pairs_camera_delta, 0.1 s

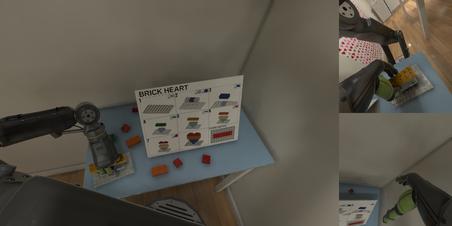R 249 -295 345, 0 60 80, 25 -77 58, 96, tips 15 -12 123, 21 106 124, 4 106 125, -13 107 122, -28 104 102. L -233 193 578, -2 54 84, -38 -78 49, 25, tips 15 -26 124, 25 -65 125, 5 -66 123, -10 -43 56, -21 -42 51. Base. Camera 651, 0 -60 -80

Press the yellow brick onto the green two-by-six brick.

R: position x=+0 y=+0 z=+0 rotation rx=-0.1 ry=+0.0 rz=+0.0 | L: position x=-1 y=+3 z=+6 rotation rx=-6.0 ry=+1.6 rz=-1.2 grip=-15 thumb thumb_x=+6 thumb_y=-42 thumb_z=-20 index index_x=-4 index_y=+21 index_z=-7 middle middle_x=+0 middle_y=+17 middle_z=-7 ring ring_x=+0 ring_y=+1 ring_z=+0 little little_x=+0 little_y=+0 little_z=+0 | base forward=+0 left=+0 turn_left=+0.0
